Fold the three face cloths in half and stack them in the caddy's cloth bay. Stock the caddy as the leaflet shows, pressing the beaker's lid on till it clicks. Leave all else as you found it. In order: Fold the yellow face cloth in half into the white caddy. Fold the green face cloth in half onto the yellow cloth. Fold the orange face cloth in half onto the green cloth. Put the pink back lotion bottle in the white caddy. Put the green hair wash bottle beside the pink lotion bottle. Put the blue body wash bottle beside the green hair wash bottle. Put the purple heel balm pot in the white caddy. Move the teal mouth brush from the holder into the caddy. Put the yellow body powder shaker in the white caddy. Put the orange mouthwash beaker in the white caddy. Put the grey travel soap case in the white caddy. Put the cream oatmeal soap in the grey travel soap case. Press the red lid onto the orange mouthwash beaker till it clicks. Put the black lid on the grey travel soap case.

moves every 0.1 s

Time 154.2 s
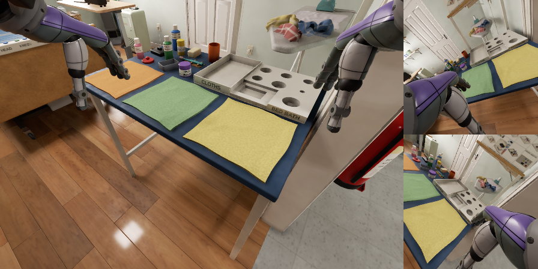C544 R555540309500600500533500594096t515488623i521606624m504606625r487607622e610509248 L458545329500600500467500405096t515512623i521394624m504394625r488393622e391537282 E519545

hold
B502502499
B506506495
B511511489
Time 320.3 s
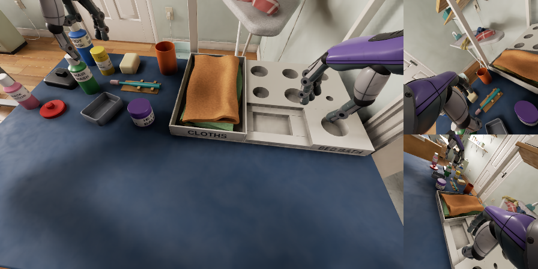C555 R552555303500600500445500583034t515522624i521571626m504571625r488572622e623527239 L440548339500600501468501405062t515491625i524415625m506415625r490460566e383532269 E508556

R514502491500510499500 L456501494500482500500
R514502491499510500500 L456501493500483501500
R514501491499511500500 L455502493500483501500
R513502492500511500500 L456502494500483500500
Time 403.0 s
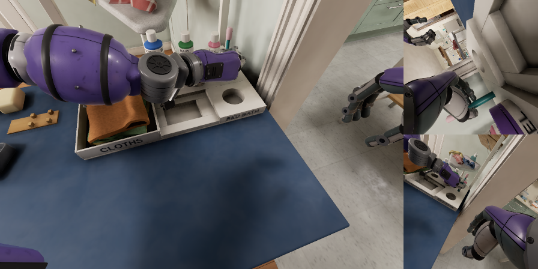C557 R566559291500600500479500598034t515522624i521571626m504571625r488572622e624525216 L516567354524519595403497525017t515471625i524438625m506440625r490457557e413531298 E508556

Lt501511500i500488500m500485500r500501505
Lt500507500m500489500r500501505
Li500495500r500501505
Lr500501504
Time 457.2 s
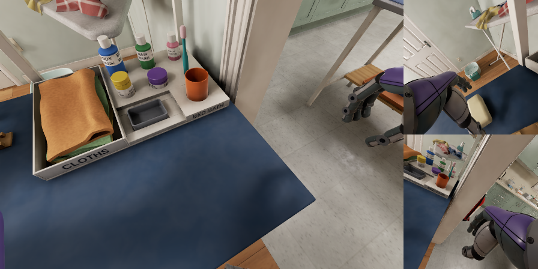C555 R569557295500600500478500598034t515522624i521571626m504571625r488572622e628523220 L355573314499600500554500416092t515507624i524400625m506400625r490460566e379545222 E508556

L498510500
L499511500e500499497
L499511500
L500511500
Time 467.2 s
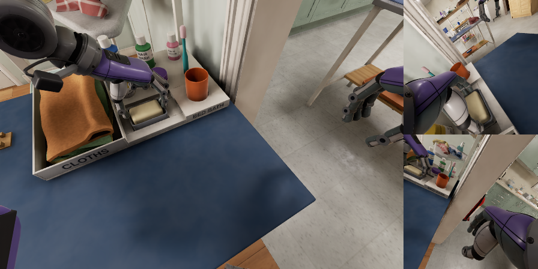C556 R567558293500600500479500598034t515522624i521571626m504571625r488572622e625525218 L468576321500600500412500453073t515498624i524410625m506410625r490457556e385513271 E508556

Lt500503500i500496500r500502506
Li500498500m500498500r500503507
Lr500501505
L500498500r500500504
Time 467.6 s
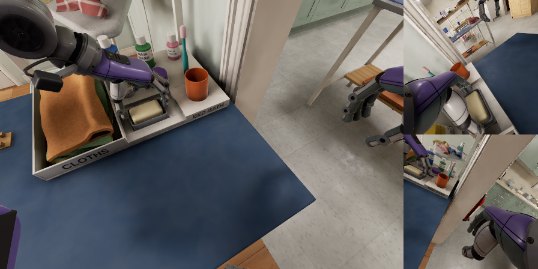C556 R567558293500600500479500598034t515522624i521571626m504571625r488572622e625525218 L468576321500600500412500453080t515501624i524406625m506406625r490460563e385513271 E508556

L500493500
L500488500r500500502
L500486500
L499485499
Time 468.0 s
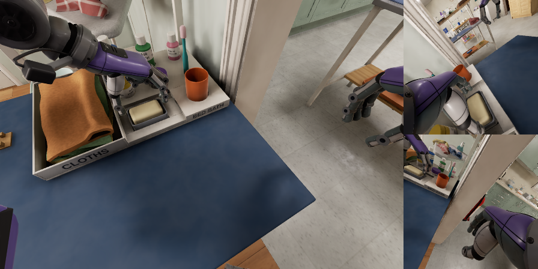C556 R567558293500600500479500598034t515522624i521571626m504571625r488572622e625525218 L468572321500600500412500453080t515501624i524406625m506406625r490459566e385512270 E508556

L497483498500499499500
L496482498500498499500
L495481498500498500500
L496483498500498500500e497503495
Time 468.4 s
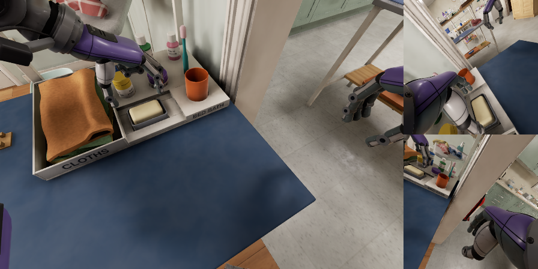C556 R567558293500600500479500598034t515522624i521571626m504571625r488572622e625525218 L466565321501600500413501451080t515501624i524406625m506406625r490459566e384511267 E508556

L498490498e498503497
hold
hold
hold
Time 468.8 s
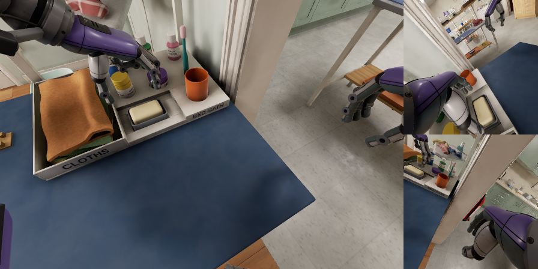C555 R569557295500600500478500598034t515522624i521571626m504571625r488572622e628523220 L468561321501600500414501449080t515501624i524406625m506406625r490459566e385511268 E508556

L482500496500497500500t500494500i500506500m500505500
L463500491500494500500t500488500i500511500m500510500
L454500489500492500500t500487500i500513500m500512500
L455500489500492501500t500487500i500513500m500512500
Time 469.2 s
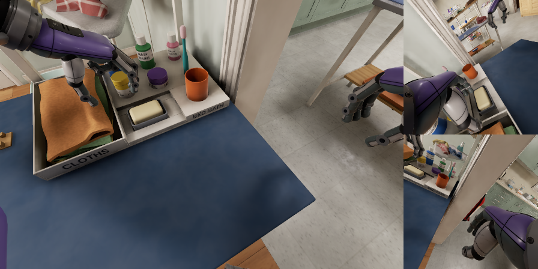C555 R569557295500600500478500598034t515522624i521571626m504571625r488572622e628523220 L456561319501600501418501443060t515491624i524416625m506415625r490459566e380518257 E508556

L455501489499492501500t500488500i500512500m500512500
L455501489499493501500i500505500m500505500
L454500489499493501500t500498500i500504500m500505500
L454500489500492501500t500498500m500503500
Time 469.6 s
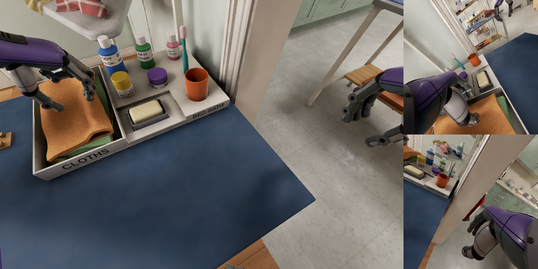C555 R569557295500600500478500598034t515522624i521571626m504571625r488572622e628523220 L437561314501600500424501435039t515480624i524426625m506425625r490459566e376531241 E508556

L455501488500492501500m500502500e501524468
L455501486499492501500t500499500m500501500e502521468
L455502482499491501500t500498500i500502500m500502500
L455503478499489500500t500493499i499504500m500504499r500500498
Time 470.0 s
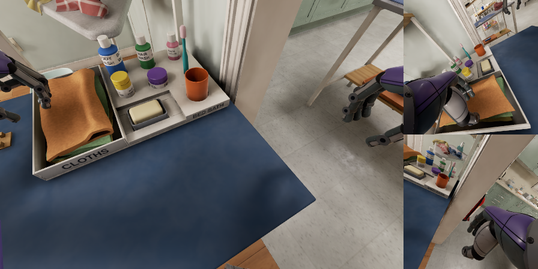C556 R567558293500600500479500598034t515522624i521571626m504571625r488572622e625525218 L416563307500600500432500426036t515479624i524428625m506428625r490459566e375543227 E508556

L455504476500488500500t500499500i500499500m499500500r500501500
L454505474500488501500t500502500i500498500m500499500
L455505473499488501500r500500501
L455505473499488501500
